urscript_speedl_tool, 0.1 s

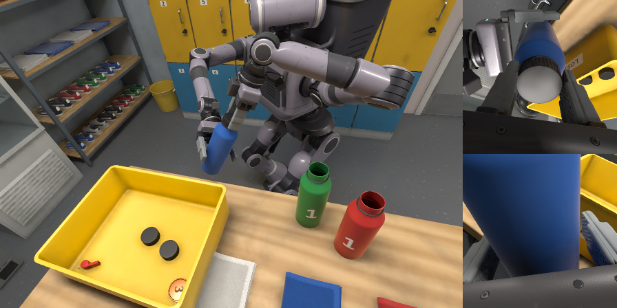R -96 535 529, 18 26 -95, -86 -42 -28, 94. L -40 414 551, -45 89 -2, 10 2 -99, 48. Camera 645, -8 71 70, 99 11 0

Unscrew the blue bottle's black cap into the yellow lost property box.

speedl(in_tool([0.000, 0.000, 0.000, 0.00, 0.00, 0.00]), a=5) # right
rq_move(110) # right
speedl(in_tool([0.000, 0.000, 0.000, 0.00, 0.00, 0.00]), a=5) # left
rq_move(151) # left
